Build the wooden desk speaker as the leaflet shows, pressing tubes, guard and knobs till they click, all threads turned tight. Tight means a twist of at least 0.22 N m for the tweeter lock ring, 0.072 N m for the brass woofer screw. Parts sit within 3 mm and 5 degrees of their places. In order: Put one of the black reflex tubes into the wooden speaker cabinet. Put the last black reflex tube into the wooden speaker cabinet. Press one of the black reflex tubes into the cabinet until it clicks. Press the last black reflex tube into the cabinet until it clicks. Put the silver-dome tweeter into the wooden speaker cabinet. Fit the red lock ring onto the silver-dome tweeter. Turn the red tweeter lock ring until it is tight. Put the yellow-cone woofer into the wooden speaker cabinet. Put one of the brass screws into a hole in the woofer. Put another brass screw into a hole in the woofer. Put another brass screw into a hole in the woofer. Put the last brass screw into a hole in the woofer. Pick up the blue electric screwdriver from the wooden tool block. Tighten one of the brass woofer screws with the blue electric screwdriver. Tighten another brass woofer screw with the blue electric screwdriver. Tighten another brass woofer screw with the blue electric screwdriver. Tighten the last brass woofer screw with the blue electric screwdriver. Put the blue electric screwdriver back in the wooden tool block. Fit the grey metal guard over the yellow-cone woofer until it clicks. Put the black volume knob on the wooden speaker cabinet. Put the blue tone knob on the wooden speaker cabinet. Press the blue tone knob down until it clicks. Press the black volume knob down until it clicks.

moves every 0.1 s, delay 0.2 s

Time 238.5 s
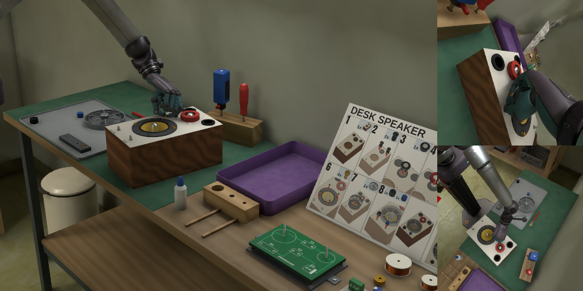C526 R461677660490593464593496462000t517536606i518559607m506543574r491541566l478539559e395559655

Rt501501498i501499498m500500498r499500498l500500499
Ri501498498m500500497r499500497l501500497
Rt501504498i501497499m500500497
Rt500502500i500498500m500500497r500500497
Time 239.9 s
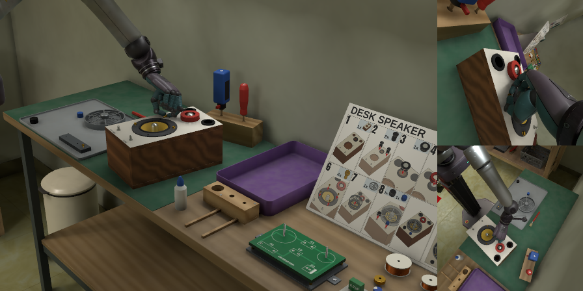C526 R461677660490593464593496462000t517536605i519556607m506543568r490541560l478540555e395559655

R499497499t500501500m500500501r500500501
R500496499i500499500
R500495499
R500495498l500500501
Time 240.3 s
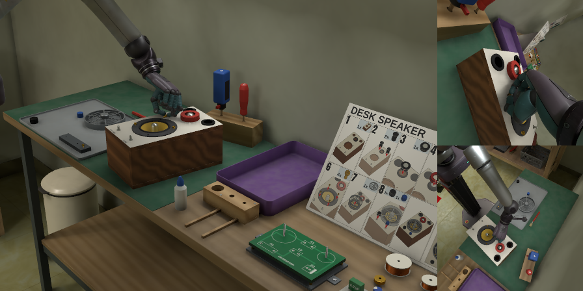C526 R461677660490593464593496462000t517536605i519556607m506543568r490541560l478540555e395559655

R499495499m500500501
R499495499r500500501
R499495499
R500495499
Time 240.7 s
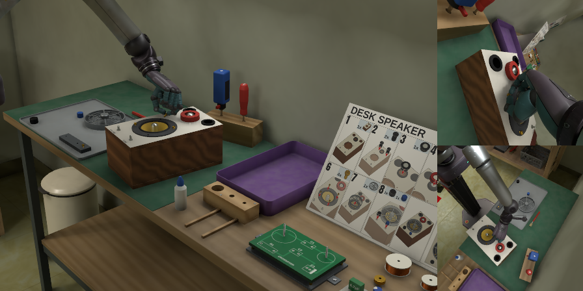C526 R461675660490593464593496462000t517536606i519556607m506543569r490541561l478540556e395558655

hold
hold
hold
hold
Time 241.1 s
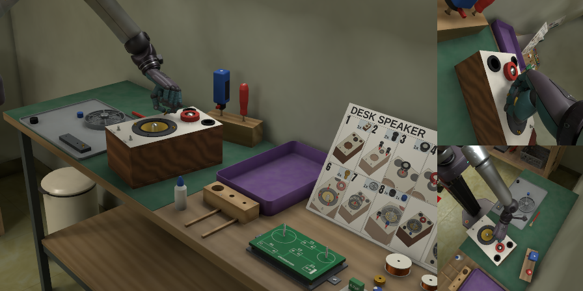C526 R461674660490593464593496462000t517536606i519556607m506543569r490541562l478540556e395557654

hold
Rm500501501
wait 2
R499499498503500499500
R499498498505500498500
R499497497508500497500l501500501
R499498498510500496500m500500501r500500501
R499498497512500495500
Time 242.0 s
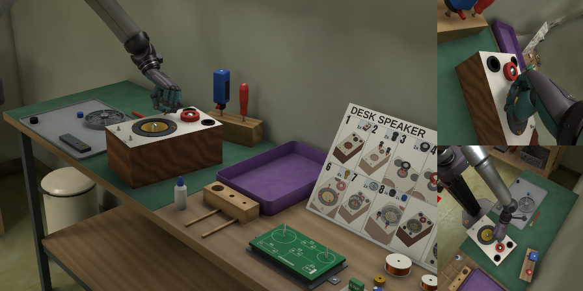C526 R461674660490594466593496462000t517536606i519556607m506544570r490541562l478540556e394555654

R500498497514500494500
R500498497515500493500
R500499497516500492500
R499499497517500492500
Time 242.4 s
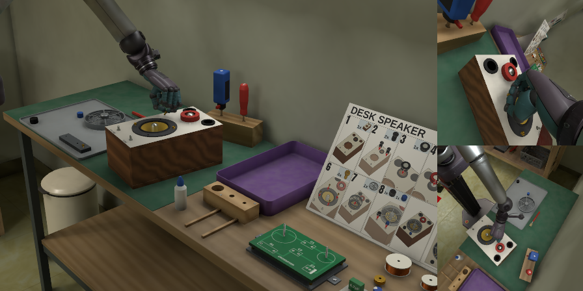C526 R461673660496598479592496462000t517536606i519556607m506544571r490541563l479540557e393551652

R499500497518500492500e483497516
R500500497516500493500
R500499497514500494500
R500499497512501495500e487506518
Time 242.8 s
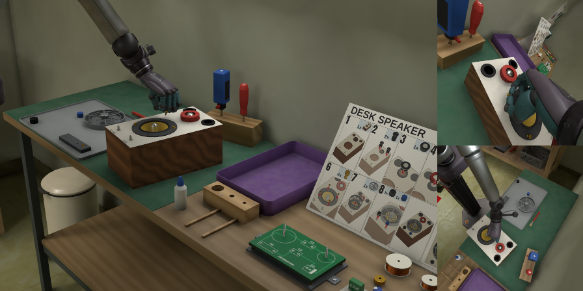C526 R462673660505600499592495461000t517536606i519556607m506544571r490541563l479540557e388548654

R498502495512501495500
R498503496513501495500
R500502497515500494500
R501500499516499493500
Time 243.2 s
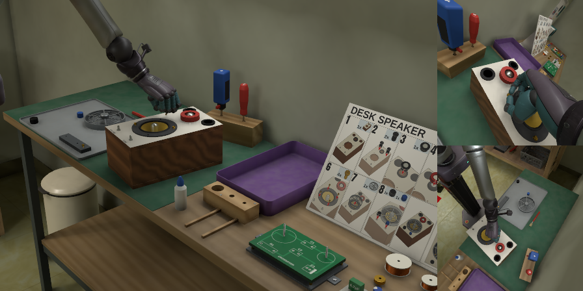C526 R462674660511598515591496460000t517536606i519556607m506544571r490541563l479540557e384549659

R501500499515499493500
R500500500514500494500
R499501499512500495500t500500501
R499502499510500496500
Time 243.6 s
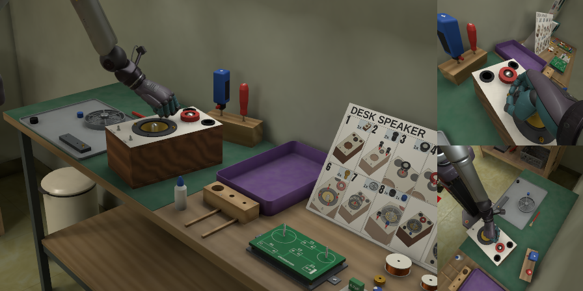C526 R462674660518593531591496459000t517536606i519556607m506544571r490541563l479540557e396546641

R499502498507500497500
R499501499504500498500t500501499i500499500l500499500
Rt500505500i500496501m500500504r500499503l500499503
hold
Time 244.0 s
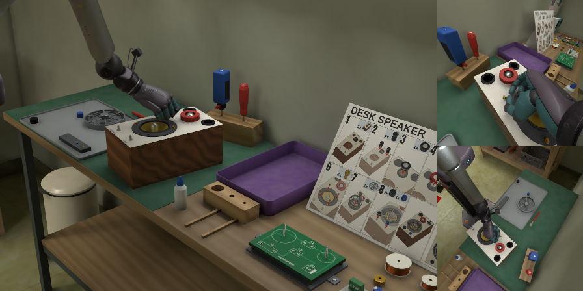C526 R462675660523587543591496458000t518536607i519555607m506544571r490541563l479540557e403549631

hold
Rt500499500i500499499
R500499499t500501499i500497498m500500499r500500499l500500499
Rm500500498
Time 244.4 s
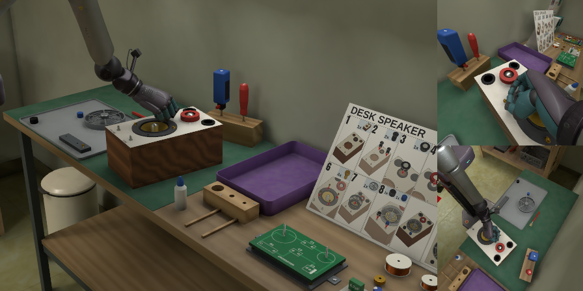C526 R462675660524587544591496458000t517540607i519553609m507544574r490540566l479539560e403549630

Rr500500498l500500498
Ri500498499m500500498
hold
R499494500499500501500t500500499i500500499
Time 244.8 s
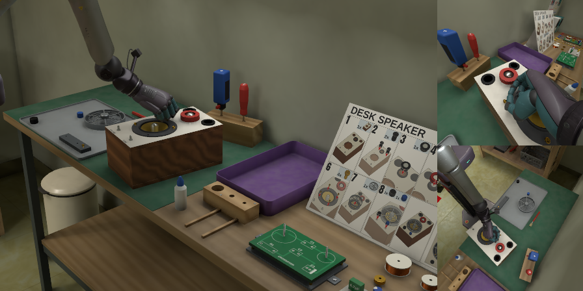C526 R463675660524587544591496458000t517540606i519552608m507544573r490540565l478539559e403549630

R499487500496501502500t500496500i499505500m500500501r500500501l501500501
R498485501491502504500t500493501i499509500m500500502r500500502l501500502
R497488502486503507500t500493500i499509500
R497493503485503508500m499500502l500500501
R498496504487503507500
